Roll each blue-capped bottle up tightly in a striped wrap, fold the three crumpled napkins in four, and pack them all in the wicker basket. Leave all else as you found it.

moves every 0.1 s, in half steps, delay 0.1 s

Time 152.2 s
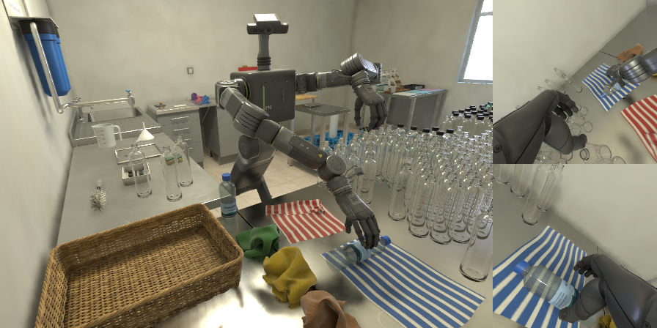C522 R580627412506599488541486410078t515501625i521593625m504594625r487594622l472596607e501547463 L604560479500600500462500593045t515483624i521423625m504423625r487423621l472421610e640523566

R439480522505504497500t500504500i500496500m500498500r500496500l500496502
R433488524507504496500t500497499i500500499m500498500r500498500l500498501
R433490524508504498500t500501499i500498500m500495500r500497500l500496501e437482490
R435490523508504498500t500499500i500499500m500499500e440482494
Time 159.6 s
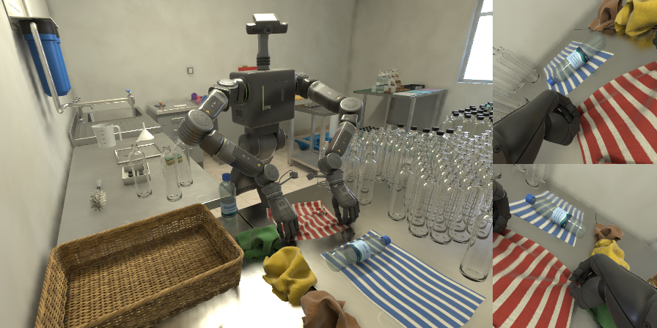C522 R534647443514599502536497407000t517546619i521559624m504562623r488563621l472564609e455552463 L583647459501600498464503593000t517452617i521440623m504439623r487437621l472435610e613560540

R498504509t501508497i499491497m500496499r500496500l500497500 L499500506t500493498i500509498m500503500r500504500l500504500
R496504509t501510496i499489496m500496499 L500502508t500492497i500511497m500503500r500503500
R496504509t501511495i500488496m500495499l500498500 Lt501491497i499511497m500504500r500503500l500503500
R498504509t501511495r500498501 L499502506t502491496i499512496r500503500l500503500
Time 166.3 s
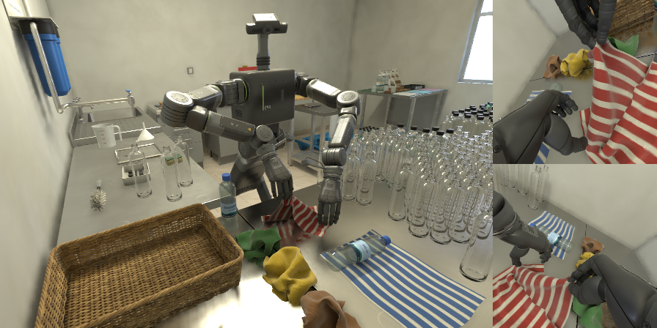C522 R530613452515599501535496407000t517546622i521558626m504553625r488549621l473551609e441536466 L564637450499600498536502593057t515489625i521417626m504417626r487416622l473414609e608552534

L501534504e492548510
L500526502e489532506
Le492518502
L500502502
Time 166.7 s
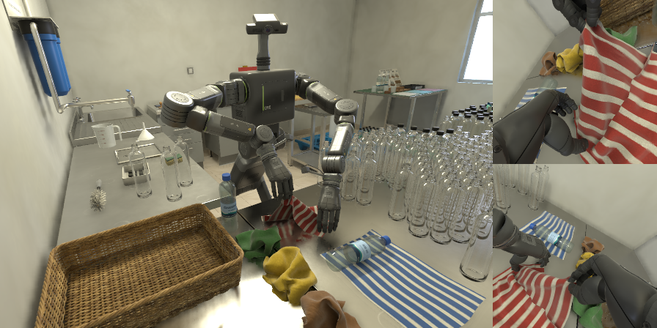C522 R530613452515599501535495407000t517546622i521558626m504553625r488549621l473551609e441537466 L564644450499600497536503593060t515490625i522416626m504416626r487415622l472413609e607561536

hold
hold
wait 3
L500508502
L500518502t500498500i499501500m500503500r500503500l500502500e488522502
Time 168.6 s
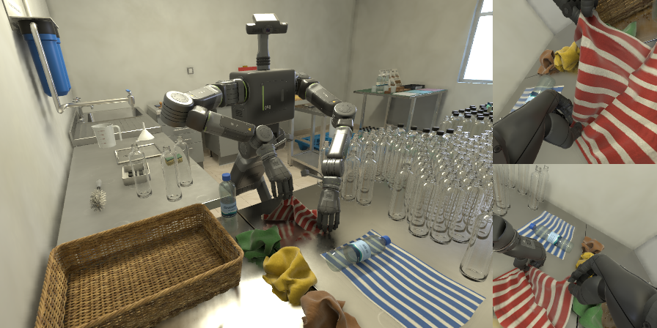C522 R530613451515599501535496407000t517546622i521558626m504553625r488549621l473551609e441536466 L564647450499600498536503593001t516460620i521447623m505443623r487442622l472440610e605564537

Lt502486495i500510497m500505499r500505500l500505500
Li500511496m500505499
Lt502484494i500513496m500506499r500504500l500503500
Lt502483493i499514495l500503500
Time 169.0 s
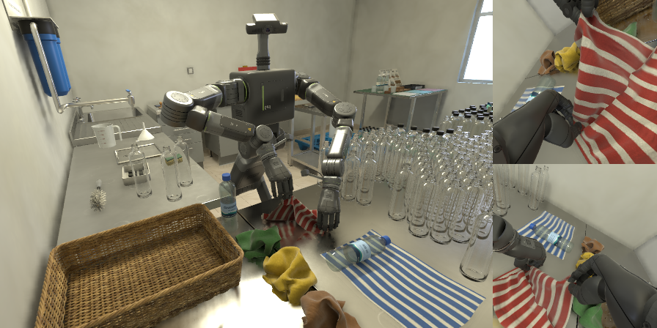C522 R530613452515599501535495407000t517546622i521558626m504553625r488549621l473551609e441536466 L564647450499600497536503593000t516460621i521447624m504447623r487448622l472445610e605564537

Lt502482493m500506498r500503500l500504500
Li498515494m500506498r500503500
Lt502481492l500503499
Li497515494m501506498
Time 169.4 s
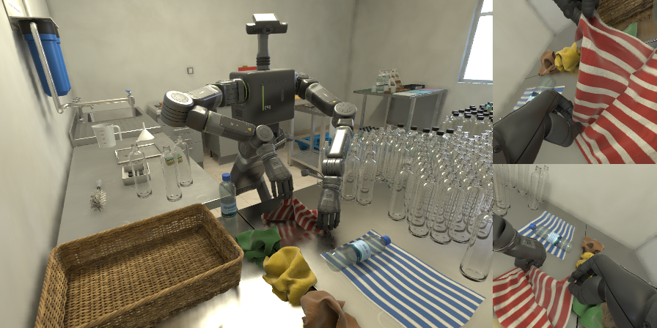C522 R530613452515599501535495407000t517546622i521558626m504553625r488549621l473551609e441536466 L564647450499600497536503593000t516460622i522448625m504449624r487451622l472450610e605564537

Lt502480492m501507498
Li497515494
Li499517493m501507497
Lt503479491m501508496
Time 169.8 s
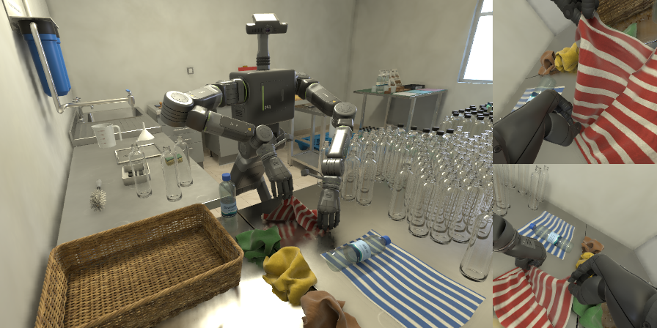C522 R530613452515599501535495407000t517546622i521558626m504553625r488549621l473551609e441536466 L564646450499600497536503593000t515460622i522448625m504450625r487453622l472451609e605564537

Lt502478491i494515494
Li496516493m501508496
R500496502 L505496505t503477490i497517493
L506488507502496500500i496517492m501509496
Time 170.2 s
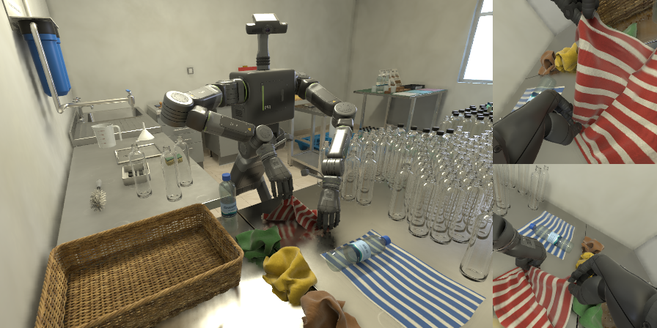C522 R530613452515599501535495407000t517546622i521558626m504553625r488549621l473551609e441536466 L564646450499600497536503593000t515460623i523450626m504450625r487453622l472451609e605564537

R500492502 L508472509500492500500i497518492
R501490504 L508456511500488500500
R501488504 L513446516500484498500t504477489m500510495
R501488504 L514442520500482500500
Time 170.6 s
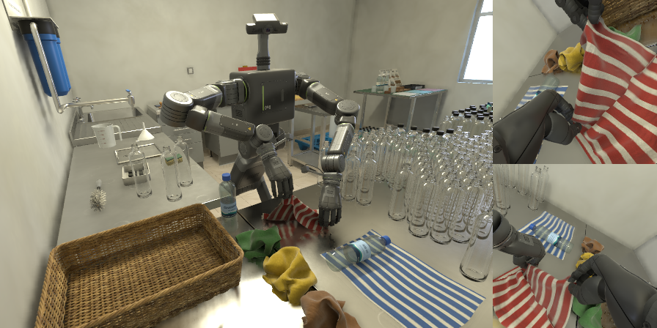C522 R530612451515599501535496407000t517546622i521558626m504553625r488549621l473551609e441536466 L565642452499600497531503595000t515460623i521448626m505450626r487453622l472451609e609561538

R500486502 L517444523500480500500
R500486502 L519444523500476500500t504476489i498519491m501510495e533472514
R500484500 L521446524500474500500e531472514
R500484500 L522446526500472500500
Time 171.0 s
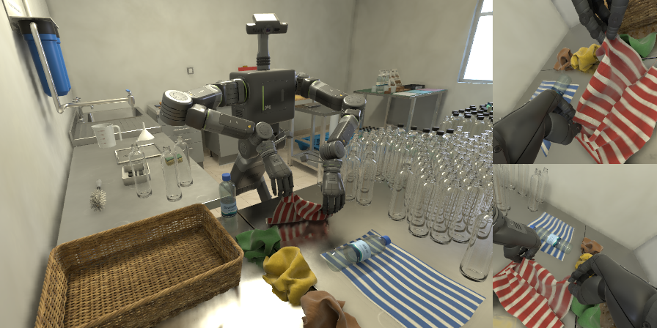C522 R530610452515599501535495407000t517546622i521558626m504553625r488549621l473551609e440535466 L568631455500600497517503598000t515460623i521448626m503450626r487453622l472451609e617556541

R500482500 L522446530500470500500
R500480500498500500500 L524446530500470500500
R500478500 L522446528500472500500
R500476500 L520446527500474500500
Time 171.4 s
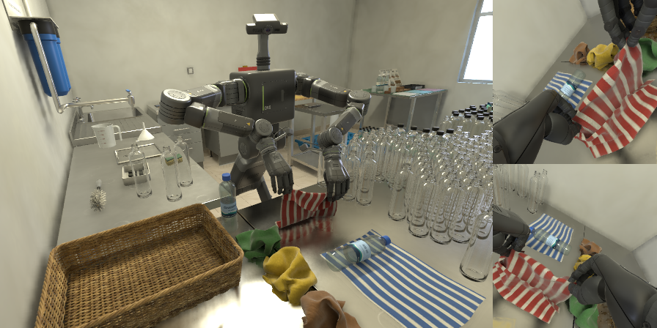C522 R530607451515599501535495407000t517546622i521558626m504553625r488549621l473551609e439534467 L573621460500600496497504600000t514459623i520448626m503450626r487453622l472451609e623552545

R502472500 L515442524500476500500
R502466500 L513442522500480500500e513468505
R502460500 L510440518498484502500e513464505
R500454500 L509440516498486502500
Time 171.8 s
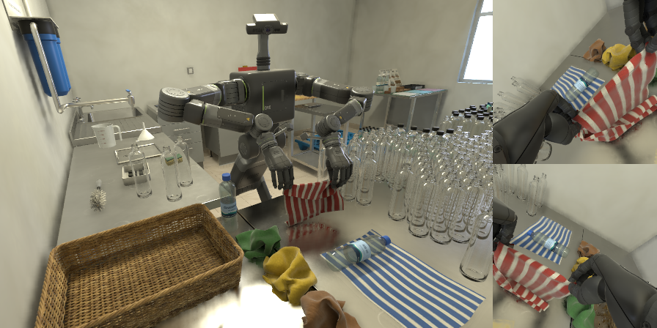C522 R530602450515599500535495407000t517546622i521558626m504553625r488549621l473551609e438533467 L576610465500600496481504598000t514459623i520448626m503450626r487453622l472451609e626547547

R500448502 L507442513498490502500
R500448502e491476506 L506446511498492502500
R500456502 L504456509498494502500
R500468500 L504468507498496502500
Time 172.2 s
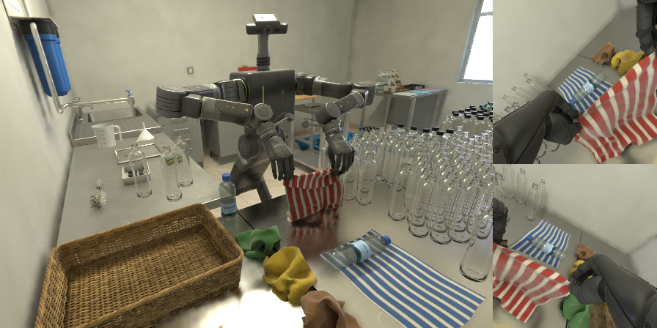C522 R530592450515599500536495407000t517546622i521558626m504553625r488549621l473551609e436529468 L577598467499600495473505596000t514459623i520448626m503450626r487453622l472451609e629541549

R500482502 L503482505
Rt500507497i499488496
R500496502t500510495i499487495m500497498
Rt500513494i499485495m500496498
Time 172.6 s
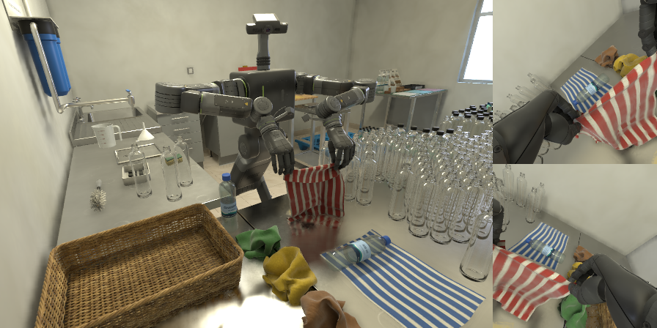C522 R530588450515599500535495407000t517546622i522558626m504553625r488549621l473551609e436527469 L578594468498600494471505596000t514459623i520448626m503450626r487453622l472451609e629539549

Rt501516493i498484494 L501498504
Rt501518491i498483493m500495497
Rt501520490i498482492
Rt502521489i498481492m501494497
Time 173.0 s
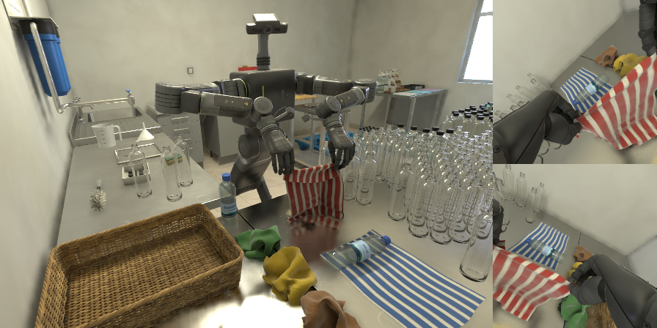C522 R530588450515599500535495407000t517546622i522558626m504553624r488549621l473551609e436527469 L578594468498600494471505596000t514459623i520448626m503450626r487453622l472451609e629539549

hold
hold
Rt502517492i500482493m500496498
Rt502519491i500481493m500495498
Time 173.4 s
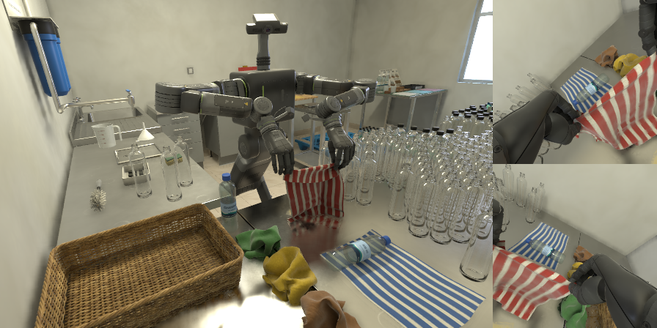C522 R530588450515599500535495407000t516547622i520558626m504552624r488549621l473551609e436527469 L578594468498600494471505596000t514459623i520448626m503450626r487453622l472451609e629539549

Rt502521489i499481492
Rt501518491i498482493m501496498
Rt499510496i498487495m501499499
Rt499506498i499489496
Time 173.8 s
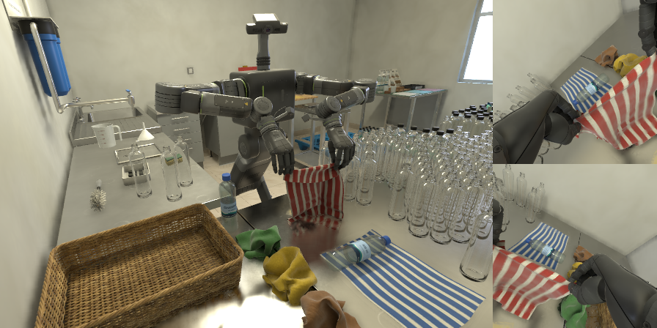C522 R530588450515599500535495407000t517546622i522558627m504551624r488549621l473551609e436527469 L578594468498600494471505596000t514459623i520448626m503450626r487453622l472451609e629539549

hold
hold
Rt499507497
hold
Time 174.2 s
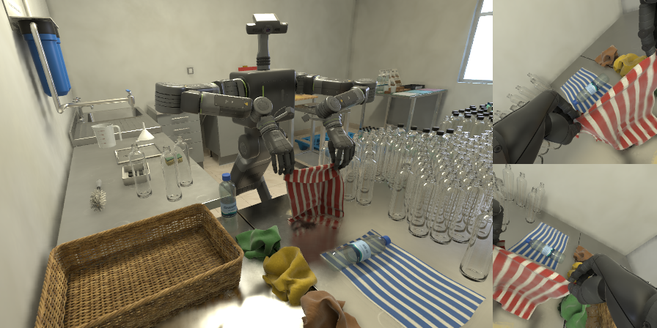C522 R530588450515599500535495407000t518546623i522558627m504552624r488549621l473551609e436527469 L578594468498600494471505596000t514459623i520448626m503450626r487453622l472451609e629539549

hold
hold
hold
hold
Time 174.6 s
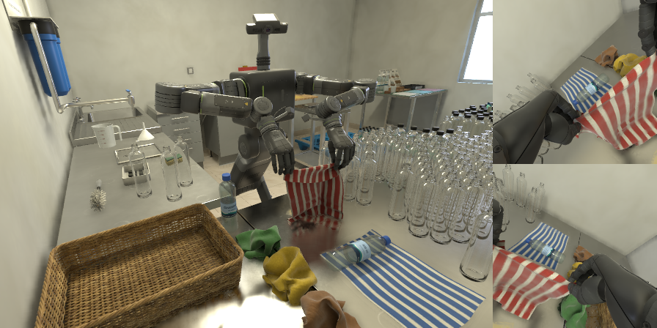C522 R530588450515599500535495407000t518546622i522558627m505552624r488549621l473551609e436527469 L578594468498600494471505596000t514459623i520448626m503450626r487453622l472451609e629539549

R500490502 L501490504
R500482502 L501482504500498500500
R501474504 L501470506
R499468506 L501462506500498500500
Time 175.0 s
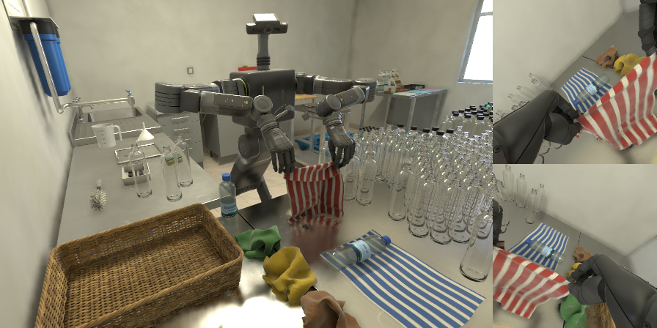C522 R530586450515599500535495407000t518546622i522558627m505552624r488549621l473551609e436527469 L578592468498600494470505595000t514459623i520448626m503450626r487453622l472451609e629539549

R500462508502498502500 L500454508
R500458510 L498452513502498502500
R498458513504498501500 L497450517504498501500e500468500
R497458515504498501500 L498450519507496503500e503464504
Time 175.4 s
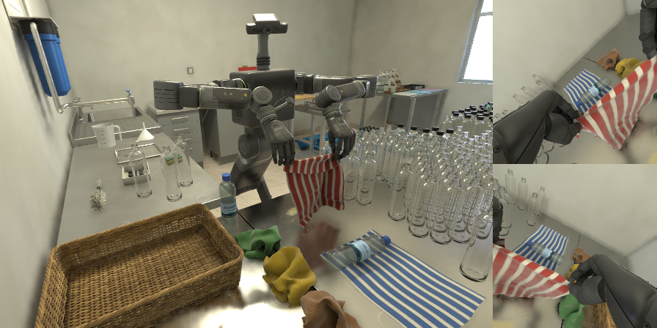C522 R530579451514599502536496407000t518546622i522558627m505552624r488549621l473551609e435525470 L577584469498600495469504595000t514459623i520448626m503450626r487453622l472451609e630535549

R496460521507498503500 L495456526507496503500
R495462526509496504500 L494460530509496504500
R492470532513496505500 L491470536513498504500
R489474537516496507500t499508497i498488496 L490472541517498505500
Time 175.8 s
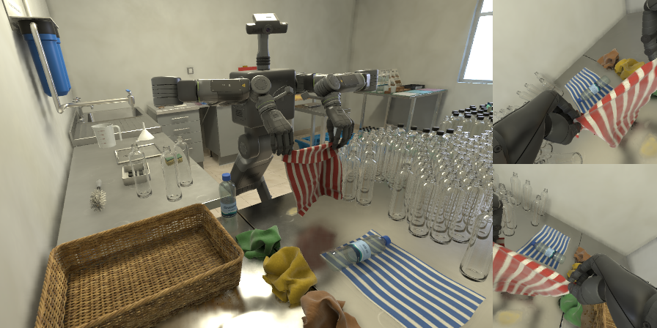C522 R529572455512599507538502408000t518546622i522558627m505552624r488549621l473551609e434522470 L576576474496600501467498594000t514459623i520448626m503450626r487453622l472451609e630528550

R488478541518496509500t499507497i498489496 L486478544518496507500
R486482544518496509500 L486482544520496508500
R486484544520496508500t499510496i499487495 L487486546520498508500
R484486544520494508500t500512495i499485495m500498499e497486507 L489488545520498508500
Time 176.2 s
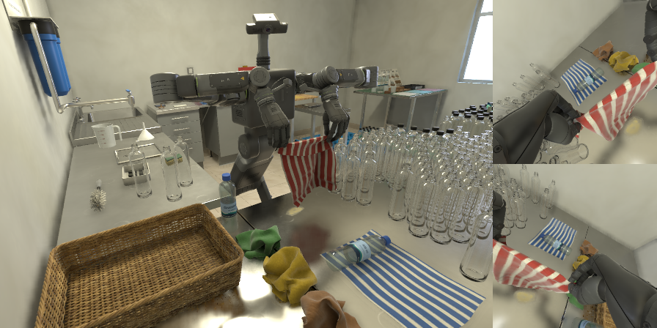C522 R526568463507598519540515410000t517546622i522558627m504552624r488549621l473551609e434520471 L573572483491599513465484592000t514459623i520448626m503450626r487453622l472451609e630526551

R485490546520494510500t500515493i498484494m500497498 L487490546520498508500
R485490546520496510500t500517492i497483493m500496498 L486490544522496510500e500490502
R485492546520496510500t501520490i498481492m500495498 L486492544522496510500
R484494544520496508500t501521489 L488494543520498508500
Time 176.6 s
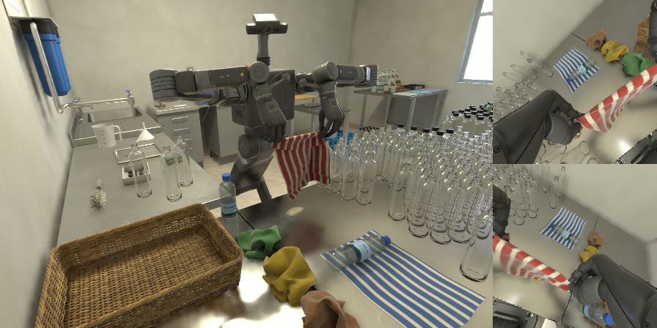C522 R523566473500594533541530414000t517546622i521558627m504552624r488549621l473551609e433518472 L570570492485595527465469588000t514459623i520448626m503450626r487453622l472451609e631524551

R486496542520496508500 L488496543520498508500
R487498537518496507500i496481492 L489498537518498507500
R492498530513496505500 L492500530513498505500
R495498524509498504500 L494500522509500504500
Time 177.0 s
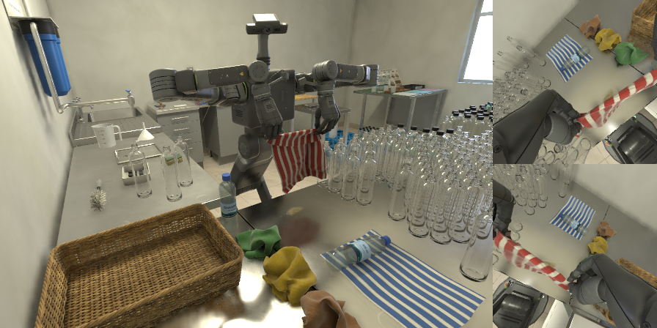C522 R520566481494589545542543420000t518547622i524557627m504550624r488549621l473551609e433518472 L567569500480590538465457583000t514459623i520448626m503450626r487453622l472451609e631524551

R497498515505498503500 L499498515507500503500
Rt500518491i497483493m500497498
Rt499510496i497487495m500500499
Rt500512495i497486495m501499499
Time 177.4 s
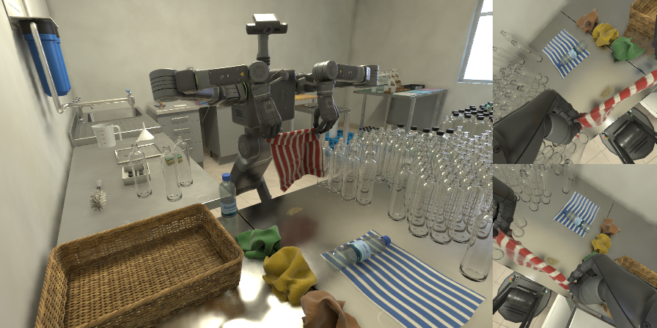C522 R519566483492588548542546422000t517547622i523558627m504550623r488549621l473551609e433518472 L567569502478588542466453581000t514459623i520448626m503450626r487453622l472451609e631525552

Rt500514494i497484494m501498499
Rt501517492i498482493
Rt501519490i497481492m500496498
Rt501520489i497480492
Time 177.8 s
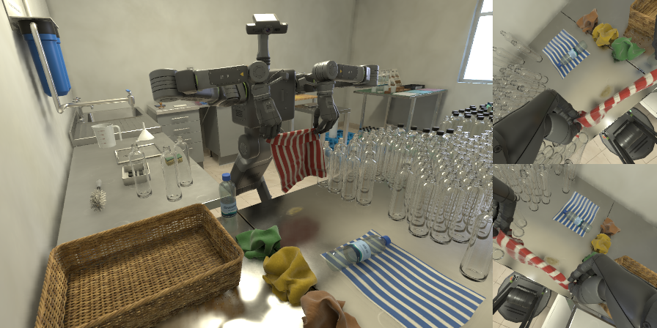C522 R519566483492588548542546422000t518547622i523558627m504551624r488549621l473551609e433518472 L567569502478588542466453581000t514459623i520448626m503450626r487453622l472451609e631525551

Rt500516492i498482493m500497499
Rt501519490i499480492m501496498
Rt501520490
Rt499513494i497485494m500498499
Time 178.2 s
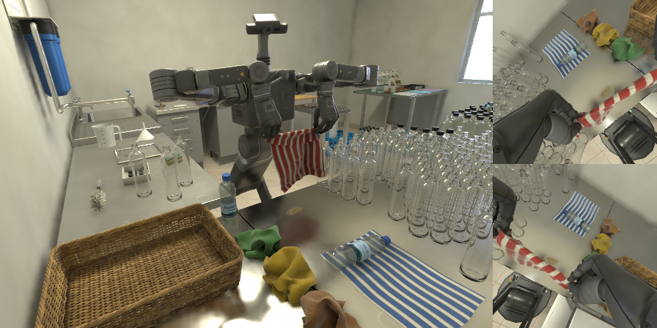C522 R519566483492588548542546422000t518547622i523558627m504551624r488549621l473551609e433518472 L567569502478588542466453581000t514459623i520448626m503450626r487453622l472451609e631525551

Rt498506498i497488496m499500500
hold
Rm501500500
Rt499508497i498486496m501499500r499499500l499499500
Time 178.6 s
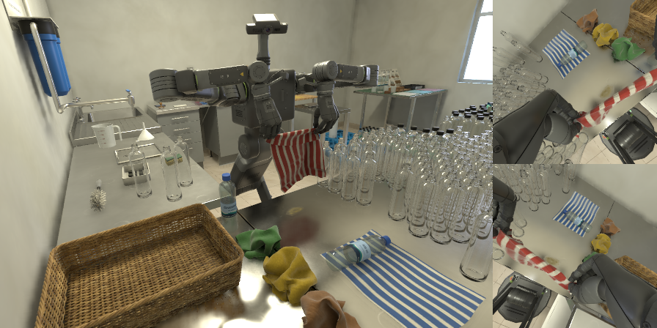C522 R519566483492588548542546422000t517547622i522559627m504551624r488549621l473551609e433518472 L567569502478588542466453581000t514459623i520448626m503450626r487453622l472451609e631525551

Rt500511495i498485494m501498499
Rt500514494i498483494m500497499l500499500
Rt500517492i498482493m500496498
Rt501519490i498480492
Rt501522489i499478492m501495498
Ri499478491
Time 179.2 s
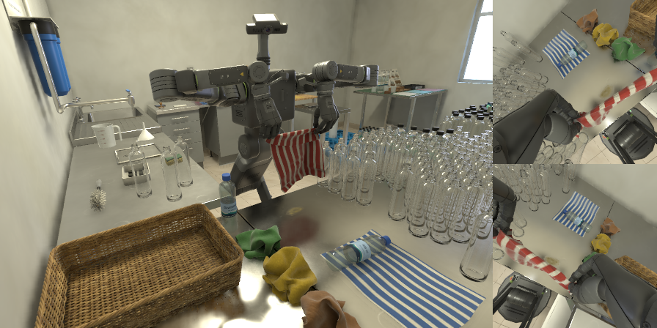C522 R519566483492588548542546422000t517547622i520559627m504551624r487548621l473550609e433518472 L567569502478588542466453581000t514459623i520448626m503450626r487453622l472451609e631525551

hold
Rt499514494i494484494m500498499r501499500l500499500
Rt499507497i501486495m500499499
Rt499510496i502484495
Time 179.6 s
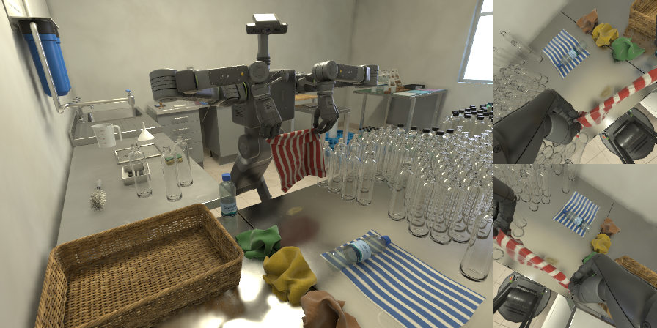C522 R519566483492588548542546422000t517548622i519559627m504550624r487548621l473549609e433518472 L567569502478588542466453581000t514459623i520448626m503450626r487453622l472451609e631525551

Rt498508497i500485495m500499500
hold
hold
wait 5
R502498498496500499500 L504500499495498497500
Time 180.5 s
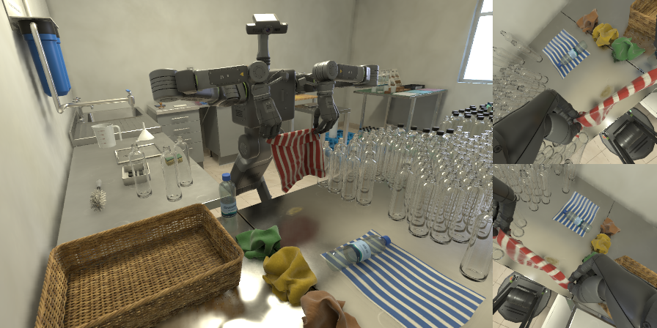C522 R519566483492588548542546422000t519547623i522559627m504550624r488547621l473549609e433518472 L567569502478588542466453581000t514459623i520448626m503450626r487453622l472451609e631525552

R503500493491502498500 L507502496491496496500
R502502491487502495500 L511504494487494495500
R504502489484502493500 L515506493484494493500
R504502487484502493500t498510496i498484495m500499499 L514506491484492491500
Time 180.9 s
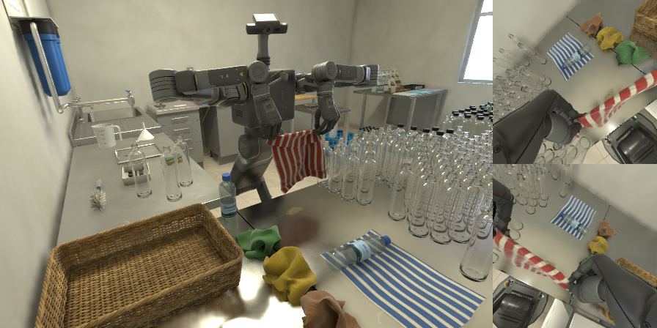C522 R520566481495591542543540419000t519547623i522559627m504550624r488547621l473549609e433518472 L568570500480591535462459583000t514459623i520448626m503450626r487453622l472451609e631524552

R504502487484504493500t498512495i498483494m500498499 L514506491484494491500
R502502489485502495500t499515493i498481493 L513504493484494493500
R500500490487502495500t499518491i498480492m501497498 L511504496487496495500
R501500494t500521490i498479492m501496498 L510502498
